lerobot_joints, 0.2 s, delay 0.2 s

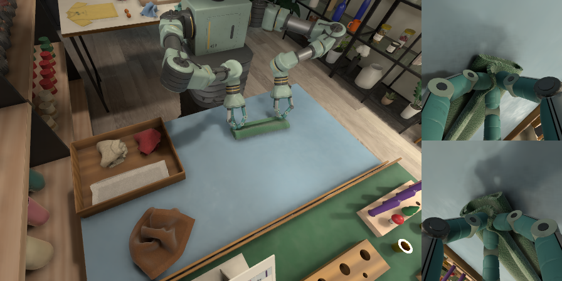R joints 96 21 -113 131 -165 107 149, 460 -79 37, 56 -6 -83, -32 91 -28, 5, tips 0 -12 144, 8 5 143, -9 4 144. L joints 91 42 -109 133 -164 92 128, 484 157 36, 55 -6 -83, 50 82 28, 5, tips 0 12 145, 8 -4 143, -10 -5 144. Torso joints 284. Base. Camera 942 -475 742, -52 29 -81, 42 91 6
{"right_j1.pos": 95.6, "right_j2.pos": 20.5, "right_j3.pos": -113.4, "right_j4.pos": 131.3, "right_j5.pos": -164.8, "right_j6.pos": 107.1, "right_j7.pos": 149.3, "right_grip.pos": 4, "right_thumb_x.pos": 0.0, "right_thumb_y.pos": -11.6, "right_thumb_z.pos": 144.3, "right_index_x.pos": 8.3, "right_index_y.pos": 5.5, "right_index_z.pos": 142.9, "right_middle_x.pos": -9.3, "right_middle_y.pos": 4.2, "right_middle_z.pos": 143.7, "left_j1.pos": 91.3, "left_j2.pos": 42.0, "left_j3.pos": -108.9, "left_j4.pos": 133.1, "left_j5.pos": -164.1, "left_j6.pos": 91.5, "left_j7.pos": 127.8, "left_grip.pos": 4, "left_thumb_x.pos": 0.0, "left_thumb_y.pos": 12.5, "left_thumb_z.pos": 144.8, "left_index_x.pos": 7.8, "left_index_y.pos": -4.2, "left_index_z.pos": 142.9, "left_middle_x.pos": -9.7, "left_middle_y.pos": -4.6, "left_middle_z.pos": 144.0, "t1.pos": 284.4, "forward.pos": 0.0, "left.pos": 0.0, "turn_left.pos": 0.0}

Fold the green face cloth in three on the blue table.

{"right_j1.pos": 95.2, "right_j2.pos": 21.5, "right_j3.pos": -111.7, "right_j4.pos": 130.5, "right_j5.pos": -161.3, "right_j6.pos": 105.7, "right_j7.pos": 147.5, "right_grip.pos": 7, "right_thumb_x.pos": 0.0, "right_thumb_y.pos": -17.1, "right_thumb_z.pos": 145.3, "right_index_x.pos": 13.9, "right_index_y.pos": 7.5, "right_index_z.pos": 144.9, "right_middle_x.pos": -13.9, "right_middle_y.pos": 8.3, "right_middle_z.pos": 144.8, "left_j1.pos": 91.7, "left_j2.pos": 42.2, "left_j3.pos": -108.1, "left_j4.pos": 132.6, "left_j5.pos": -160.7, "left_j6.pos": 91.1, "left_j7.pos": 126.5, "left_grip.pos": 6, "left_thumb_x.pos": 0.0, "left_thumb_y.pos": 17.0, "left_thumb_z.pos": 145.4, "left_index_x.pos": 13.3, "left_index_y.pos": -7.8, "left_index_z.pos": 144.9, "left_middle_x.pos": -13.7, "left_middle_y.pos": -7.6, "left_middle_z.pos": 145.0, "t1.pos": 284.4, "forward.pos": 0.0, "left.pos": 0.0, "turn_left.pos": 0.0}
